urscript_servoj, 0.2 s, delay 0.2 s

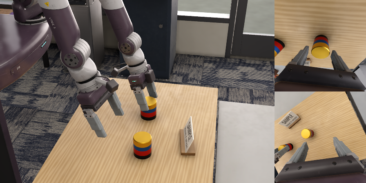R joints -4 19 37 108 1 -4 -161, 450 -162 175, 35 2 -94, -25 -96 -12, 85. L joints -9 31 63 63 0 6 -1, 502 118 67, 30 -5 -95, 17 99 0, 76. Torso joints 859. Base. Camera 729 -942 807, -21 81 -54, 97 24 -2
servoj([-0.0689, 0.3246, 0.6415, 1.8879, 0.0099, -0.0687, -2.8091]) # right
rq_move(24) # right
servoj([-0.1601, 0.5345, 1.0961, 1.0967, 0.0033, 0.1053, -0.0098]) # left
rq_move(50) # left
set_torso([0.859])
set_base([0.000, 0.000, 0.0000])

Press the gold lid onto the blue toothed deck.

servoj([-0.1610, 0.4851, 1.0934, 1.1298, 0.0017, 0.1269, -0.0076]) # left
set_base([0.000, 0.000, -0.0001])
